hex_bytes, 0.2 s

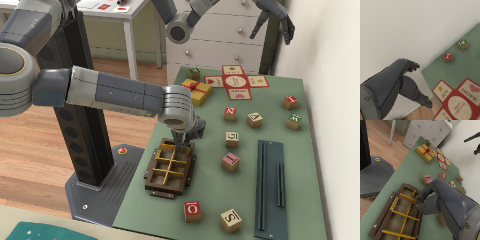R 1 587 584, -4 100 -6, 33 7 94, 0, tips 15 37 125, 24 50 126, 6 52 125, -10 42 57, -22 41 51. L 301 454 962, 0 100 0, -95 0 32, 96, tips 15 12 123, 21 -106 124, 4 -106 125, -13 -107 122, -28 -104 102. Base. Camera 626, 0 65 76, 100 1 0

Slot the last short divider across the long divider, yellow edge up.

7F67EC80C72C815815FFF800800800800800800800800800800800800800800800800800800800800800000800800800800800800800800800800800800800800800800800800
